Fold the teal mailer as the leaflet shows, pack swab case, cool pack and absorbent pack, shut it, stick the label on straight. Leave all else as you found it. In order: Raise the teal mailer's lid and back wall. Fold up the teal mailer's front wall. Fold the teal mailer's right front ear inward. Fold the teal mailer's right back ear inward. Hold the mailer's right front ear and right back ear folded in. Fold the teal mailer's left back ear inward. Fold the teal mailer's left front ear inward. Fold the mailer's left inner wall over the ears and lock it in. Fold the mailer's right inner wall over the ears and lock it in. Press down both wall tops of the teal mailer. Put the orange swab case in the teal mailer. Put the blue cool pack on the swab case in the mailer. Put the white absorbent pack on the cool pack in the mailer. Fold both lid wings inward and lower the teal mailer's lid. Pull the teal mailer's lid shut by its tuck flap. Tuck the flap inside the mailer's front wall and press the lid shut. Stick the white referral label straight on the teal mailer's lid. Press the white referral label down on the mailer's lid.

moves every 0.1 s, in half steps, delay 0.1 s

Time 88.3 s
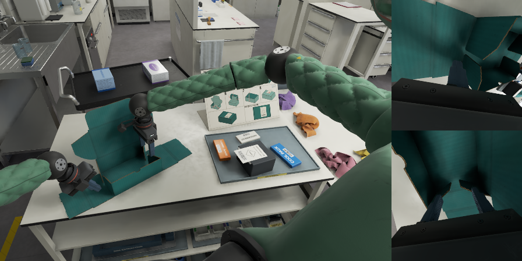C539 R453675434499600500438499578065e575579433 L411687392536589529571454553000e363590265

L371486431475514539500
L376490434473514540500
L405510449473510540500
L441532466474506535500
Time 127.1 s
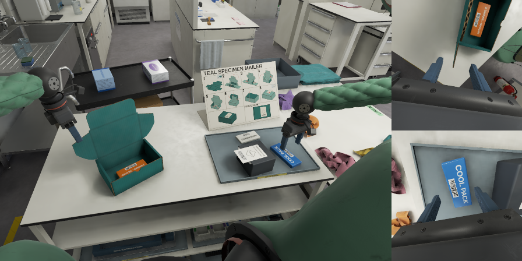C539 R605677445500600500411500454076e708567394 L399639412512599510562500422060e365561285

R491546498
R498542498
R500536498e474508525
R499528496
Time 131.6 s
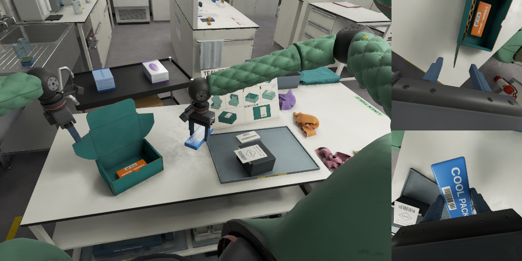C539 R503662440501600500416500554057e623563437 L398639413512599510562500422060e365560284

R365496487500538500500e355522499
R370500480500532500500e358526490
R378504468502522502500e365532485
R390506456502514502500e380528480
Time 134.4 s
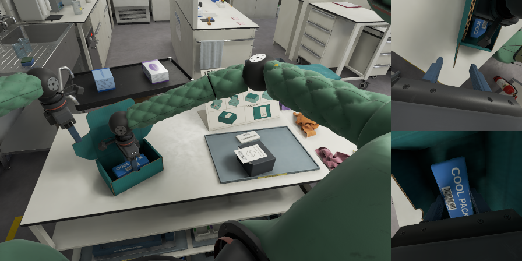C539 R438686420500600500438500578057e557583427 L398639413512599510562500422060e365560285

hold
hold
R502496498500500500516
hold
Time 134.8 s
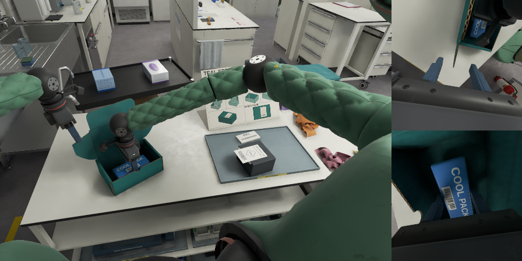C539 R438686420500600500438500578057e557584426 L398639412512599510562500422060e365560285

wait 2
R504496499
hold
R502490500
R502450500
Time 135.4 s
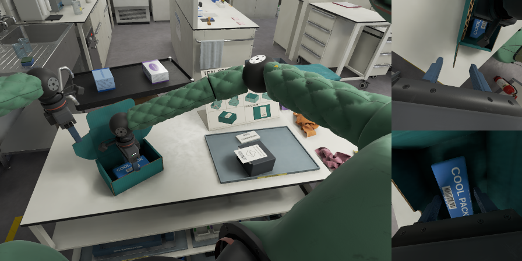C539 R438686420500600500438500578073e557584426 L398639412512599510562500422060e365560285

R504406499e497458505
R509380502e508440509
R520388506e516446509
R558420528e550462519
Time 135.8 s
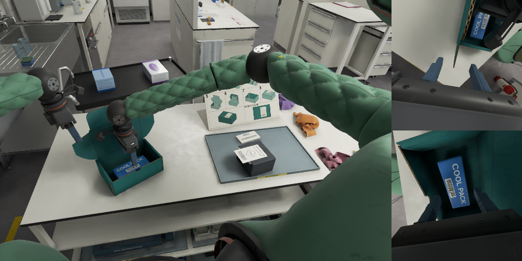C539 R438671420500600500438500578073e559575428 L398639412512599510562500422060e365561285

R597460551e582482527
R623490568e603502529
R629496571e607502527
R628498565500502500500e604502523
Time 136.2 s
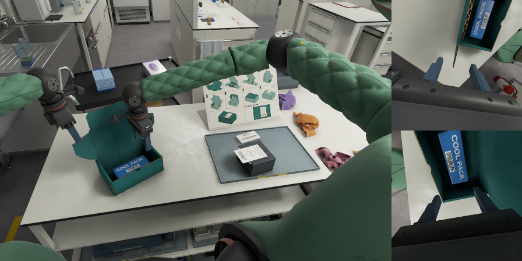C539 R455660429500600500438500578073e577567434 L398639412512599510562500422060e365560285

R625496558500504500500e603500515
R630496555500506500500e608502510
R634500552500508500500e609506506
R634500552500510498500e608506500
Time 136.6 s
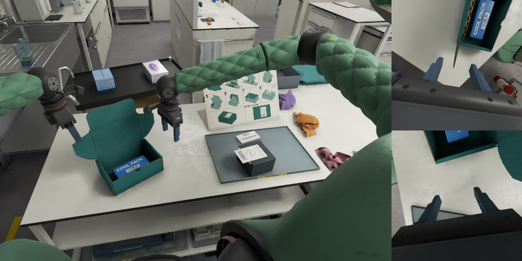C539 R485660444499600500440499580073e609564438 L398639412512599510562500422060e365560284

R632502552500510498500e602504493
R634502550500510500500e606506490
R634500550500510500500e603504485 Le503514516
R634496550500510500500e598502481
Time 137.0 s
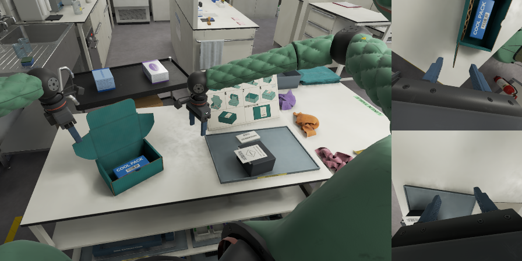C539 R509661453500600500446500584073e628564436 L398639412512599510562500422060e365561284

R634502550500508498500e595504476
R632496550500508500500e589504477 Le506504521
R632500550500510500500e586510472
R634496552500510500500e584502468
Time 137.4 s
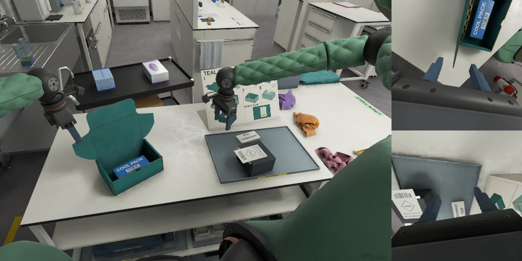C539 R536662464500600500451500587073e652563431 L398640412512599510562500422060e364562284

R629508549500510500500e570512471
R616524545500508500500e560522472
R592542536500506500500e534522483
R554572516500504498500e500532500
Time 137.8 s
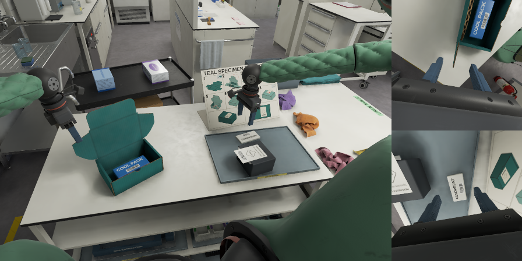C539 R562663474499600500457499590073e670564423 L398638412512599510562500422060e364561284

R518576507
R502556498
hold
hold
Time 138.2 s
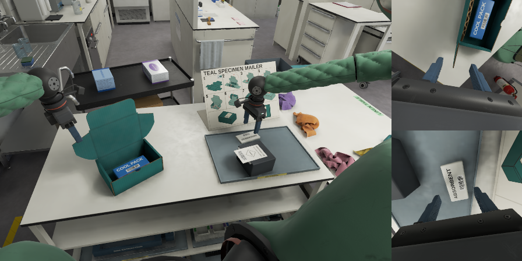C539 R569678477500600500459500591073e671570422 L398639413512599510562500422060e365562284

R501494496
hold
hold
R500498500
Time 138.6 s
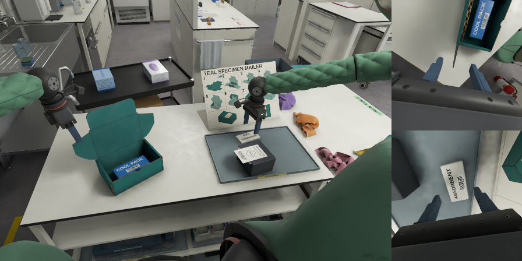C539 R569677477500600500459500591073e672570422 L399639412512599510562500422060e364562284

R498500500
hold
hold
hold
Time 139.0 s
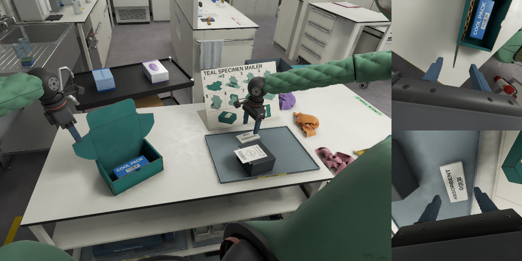C539 R568678477500600500459500591073e671570422 L398639413512599510562500422060e365562284

R497518494
R495540493
R495550493
R495542497e468522514
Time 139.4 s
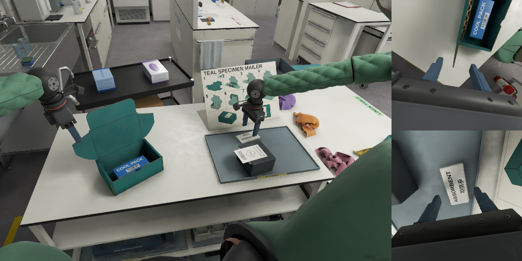C539 R568682476500600500459500591073e670572423 L398639412512599510563500422060e364562284

R497536496
R500528498
R502518498
hold
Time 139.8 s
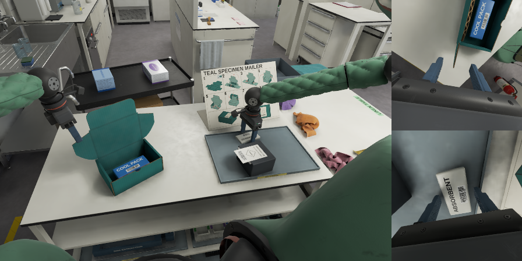C539 R567690476500600500459500591073e667575424 L398639413512599510562500422060e364562284

R502498498
R502498498500502500478
R502496498
hold
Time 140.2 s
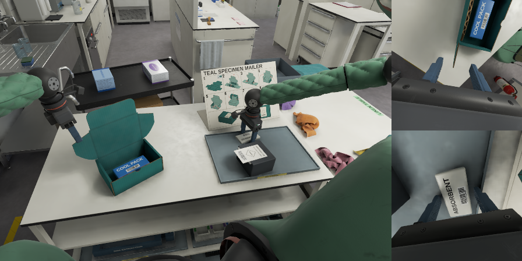C539 R567691476500600500459500591067e667576424 L398639412512599510562500422060e364562284

hold
hold
hold
R502498498
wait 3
R502494498
R502474498
R502450498
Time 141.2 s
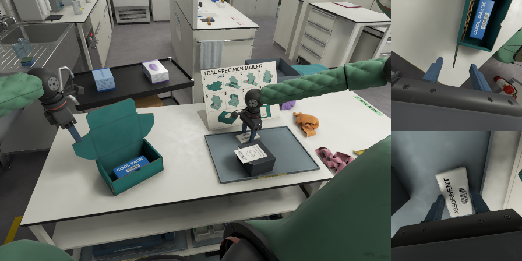C539 R567691476500600500460500592055e667576424 L398639413512599510562500422060e364562284

R502436498e498476502
R502440500
R502460500
hold
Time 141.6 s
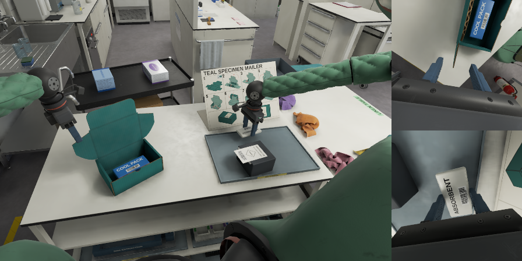C539 R567680476500600500460500592055e670571423 L399639412512599510562500422060e364562284

hold
R500498498
R500490498
R497448496
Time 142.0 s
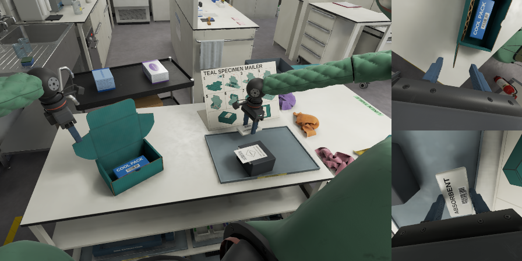C539 R567679476500600500460500592055e670570423 L398639413512599510562500422060e364562284

R488408492500498500500e498470502
R451406477500494500500e468470516
R409438460500492500500
R377470450500490500500
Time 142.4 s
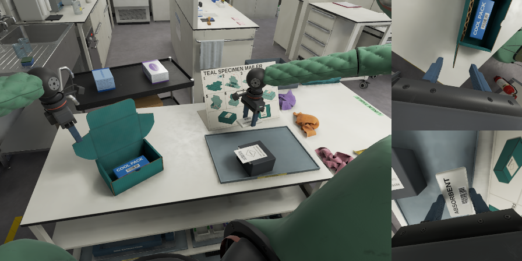C539 R563665474500600500458500591055e671565423 L399639412512599510563500422060e364561284

R368492448500490500500
R366498446500490500500
R365498444500490500500
R367496444500490502500
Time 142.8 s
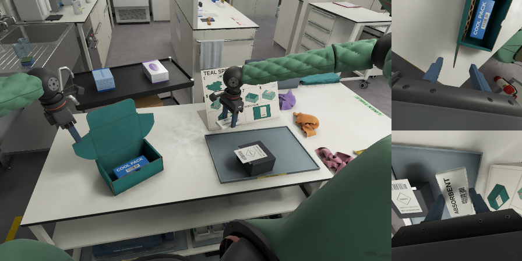C539 R537662464500600500452500588055e652566430 L398639413512599510562500422060e365561285

R370496445500490502500
R369498443500490502500e359486527
R367498444500490500500e351484520
R368494448500490500500e356498511
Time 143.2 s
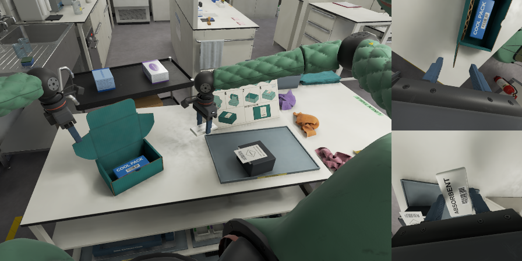C539 R508662453500600500446500584055e628567436 L398639412512599510562500422060e364561284

R370500445500490500500e360518504
R372498447500490502500e367518497
R375500442500492502500e366526491 Le503508518
R385504442e373528485
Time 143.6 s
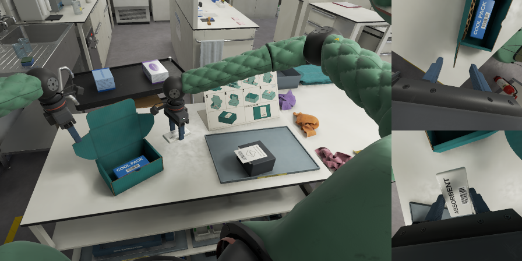C539 R480662442501600500440500580055e601566438 L398639412512599510562500422060e364562284

R389506442500498502500e376530479 Le506500521
R395512440e383532475
R397508440e380526470
R401514439
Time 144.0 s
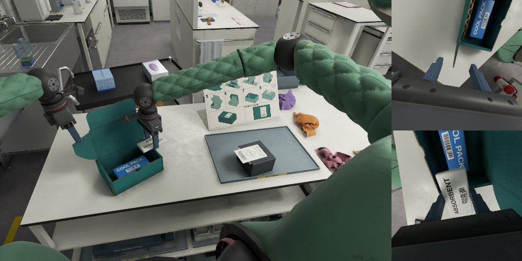C539 R457664431500600500438500578055e578569434 L398639413512599510562500422060e365561284

R406512443
R440506462
R481500485
R504496501
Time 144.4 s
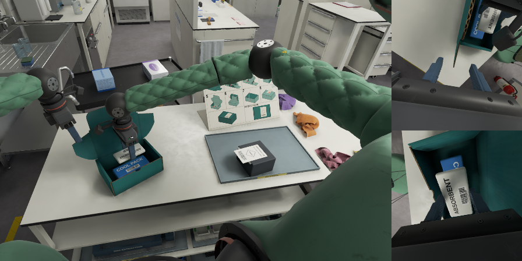C539 R438667420500600500438500578055e560573429 L398639412512599510562500422060e365561285

hold
hold
hold
R502498498
